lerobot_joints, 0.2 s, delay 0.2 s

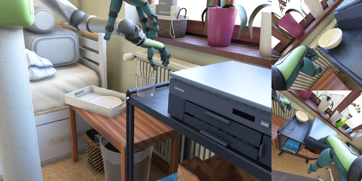R joints 33 115 -47 139 70 -35 42, 361 -380 1037, 0 0 -100, 99 12 0, 96, tips 15 -12 123, 21 106 124, 4 106 125, -13 107 122, -28 104 102. L joints 48 17 -72 87 2 -67 70, 617 -2 844, 25 -2 -97, -97 5 -25, 33, tips 15 -23 124, 21 -71 125, 4 -71 126, -12 -71 122, -27 -73 109. Camera 165 -1038 1130, 29 89 -34, 95 -31 1
{"right_j1.pos": 33.1, "right_j2.pos": 114.7, "right_j3.pos": -47.4, "right_j4.pos": 138.7, "right_j5.pos": 69.7, "right_j6.pos": -35.5, "right_j7.pos": 41.6, "right_grip.pos": 100, "right_thumb_x.pos": 15.0, "right_thumb_y.pos": -12.1, "right_thumb_z.pos": 123.1, "right_index_x.pos": 21.1, "right_index_y.pos": 105.7, "right_index_z.pos": 124.2, "right_middle_x.pos": 4.0, "right_middle_y.pos": 106.3, "right_middle_z.pos": 125.3, "right_ring_x.pos": -12.5, "right_ring_y.pos": 106.7, "right_ring_z.pos": 121.6, "right_little_x.pos": -28.1, "right_little_y.pos": 104.4, "right_little_z.pos": 102.2, "left_j1.pos": 47.7, "left_j2.pos": 17.0, "left_j3.pos": -71.9, "left_j4.pos": 87.0, "left_j5.pos": 2.4, "left_j6.pos": -67.3, "left_j7.pos": 70.1, "left_grip.pos": 35, "left_thumb_x.pos": 15.2, "left_thumb_y.pos": -22.8, "left_thumb_z.pos": 124.3, "left_index_x.pos": 21.1, "left_index_y.pos": -70.8, "left_index_z.pos": 125.2, "left_middle_x.pos": 3.8, "left_middle_y.pos": -71.0, "left_middle_z.pos": 125.6, "left_ring_x.pos": -12.1, "left_ring_y.pos": -71.3, "left_ring_z.pos": 122.0, "left_little_x.pos": -27.4, "left_little_y.pos": -73.3, "left_little_z.pos": 109.0}

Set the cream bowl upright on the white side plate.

{"right_j1.pos": 33.1, "right_j2.pos": 114.7, "right_j3.pos": -47.5, "right_j4.pos": 138.7, "right_j5.pos": 69.7, "right_j6.pos": -35.4, "right_j7.pos": 41.5, "right_grip.pos": 100, "right_thumb_x.pos": 14.9, "right_thumb_y.pos": -12.0, "right_thumb_z.pos": 123.1, "right_index_x.pos": 21.1, "right_index_y.pos": 105.6, "right_index_z.pos": 124.3, "right_middle_x.pos": 3.9, "right_middle_y.pos": 106.3, "right_middle_z.pos": 125.3, "right_ring_x.pos": -12.6, "right_ring_y.pos": 106.7, "right_ring_z.pos": 121.6, "right_little_x.pos": -28.2, "right_little_y.pos": 104.3, "right_little_z.pos": 102.2, "left_j1.pos": 52.1, "left_j2.pos": 13.2, "left_j3.pos": -74.7, "left_j4.pos": 79.7, "left_j5.pos": 4.1, "left_j6.pos": -51.1, "left_j7.pos": 63.3, "left_grip.pos": 34, "left_thumb_x.pos": 15.3, "left_thumb_y.pos": -23.1, "left_thumb_z.pos": 124.3, "left_index_x.pos": 21.0, "left_index_y.pos": -70.2, "left_index_z.pos": 125.1, "left_middle_x.pos": 3.8, "left_middle_y.pos": -71.0, "left_middle_z.pos": 125.6, "left_ring_x.pos": -12.0, "left_ring_y.pos": -70.7, "left_ring_z.pos": 121.9, "left_little_x.pos": -27.1, "left_little_y.pos": -72.8, "left_little_z.pos": 108.9}
